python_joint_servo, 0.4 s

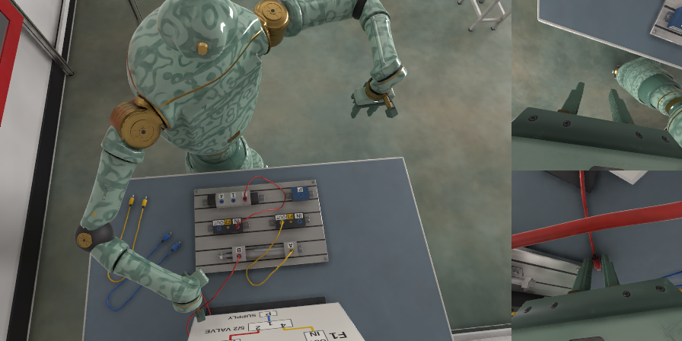R joints 38 62 -43 91 106 -111 60, 406 -434 824, -18 1 -98, -8 -100 0, 20. L joints 87 70 -75 116 129 -118 -130, 420 341 1020, 1 0 -100, -58 -81 0, 46. Torso joints 331. Base. Camera 535 -291 1904, -23 25 -94, 70 72 2
right.servo_j([0.664, 1.087, -0.756, 1.593, 1.856, -1.942, 1.054])
right.gripper.move(0.020)
left.servo_j([1.524, 1.227, -1.307, 2.031, 2.255, -2.066, -2.271])
left.gripper.move(0.046)
torso.move(0.331)
base.move(0.000, 0.000, 0.000)

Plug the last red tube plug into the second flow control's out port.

right.servo_j([0.653, 1.069, -0.757, 1.569, 1.825, -1.918, 1.032])
